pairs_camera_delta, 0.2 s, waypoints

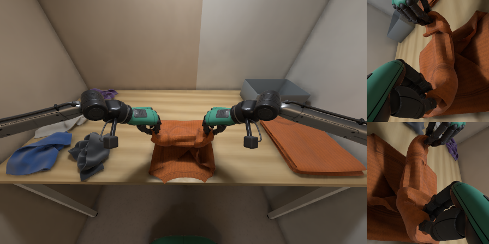R 109 41 483, 2 52 85, -93 -30 20, 1, tips 15 38 125, 21 55 126, 4 53 128, -12 47 121, -28 49 109. L -120 40 481, -2 52 86, -93 30 -20, 0, tips 14 -39 125, 20 -55 126, 2 -52 127, -12 -47 121, -28 -49 110. Base. Head 0 34. Camera 488, 0 -74 -68

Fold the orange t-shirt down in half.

R: position x=+0 y=-2 z=-1 rotation rx=+0.1 ry=+0.0 rz=+0.0 grip=-1 thumb thumb_x=+7 thumb_y=+47 thumb_z=-28 index index_x=-2 index_y=-24 index_z=-13 middle middle_x=+1 middle_y=-18 middle_z=-10 ring ring_x=+0 ring_y=+0 ring_z=+0 little little_x=+0 little_y=+0 little_z=+0 | L: position x=+0 y=-1 z=-1 thumb thumb_x=+7 thumb_y=-46 thumb_z=-28 index index_x=+0 index_y=+25 index_z=-12 middle middle_x=+3 middle_y=+16 middle_z=-9 ring ring_x=+0 ring_y=+0 ring_z=+0 little little_x=+0 little_y=-1 little_z=+0 | head pan=+0.2 tilt=-0.1
